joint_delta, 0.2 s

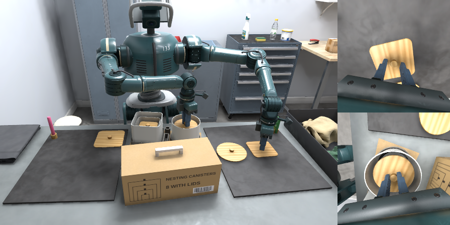R joints 86 -4 -93 92 -94 87 -9, 343 114 110, 0 0 -100, 97 26 0, 19. L joints 92 63 -113 80 -85 69 -105, 483 440 38, 1 0 -100, 86 -50 1, 34. Torso joints 430. Base. Camera 1248 -148 696, -85 17 -49, 19 98 0

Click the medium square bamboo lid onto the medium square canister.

R486500486495490487496491 L494496500493502496496500 T499 B500500500
